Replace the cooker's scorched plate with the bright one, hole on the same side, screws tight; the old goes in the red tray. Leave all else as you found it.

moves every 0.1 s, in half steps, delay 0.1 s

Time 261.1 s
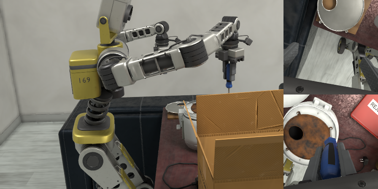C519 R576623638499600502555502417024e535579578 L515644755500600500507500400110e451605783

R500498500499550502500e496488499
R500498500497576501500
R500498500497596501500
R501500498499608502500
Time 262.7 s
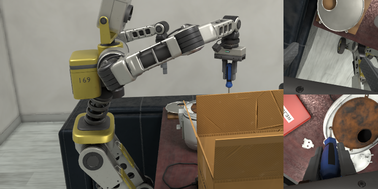C519 R576623638497600500431498573024e532567582 L516644755500600500507500400110e451605783

R499500504496614501500
R501500503496614501500
R502500501496614499500e490478512
R500500500496614499500
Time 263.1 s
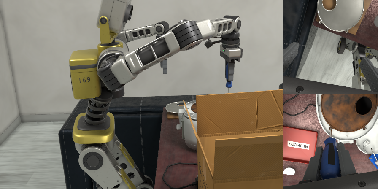C519 R576623638497600500498500600024e531565584 L516644755500600500507500400110e451605783

R499498502496614499500
R501498503496612501500
R502500501496612501500
R502500501496612499500
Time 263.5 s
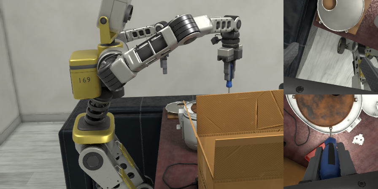C519 R576623639497600499573503568024e529560587 L516644755500600500507500400110e451605783

R500500500496600499500e496492505
R500502500498582499500
R500504500500548500500
R500504500500518500500
